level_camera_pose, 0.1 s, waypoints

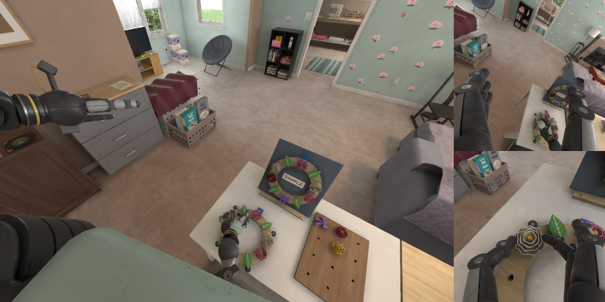R 32 816 315, 10 60 79, 99 -6 -9, 41, tips 0 -30 144, 23 77 146, 0 29 146, -23 78 145. L -303 245 394, 50 43 76, 86 -34 -37, 126, tips 0 76 145, 23 -74 147, 0 -74 147, -23 -74 147. Base. Camera 861, 0 73 68, 100 0 0
R508704329510560579599494491041t500500500i500500500m500500500r500500500 L424561349550543576586466463126t500500500i500500500m500500500r500500500 B500500500

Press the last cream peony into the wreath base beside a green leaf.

R508705329510560579599494491027t500533487m500452475 L424561349550542576586466463126
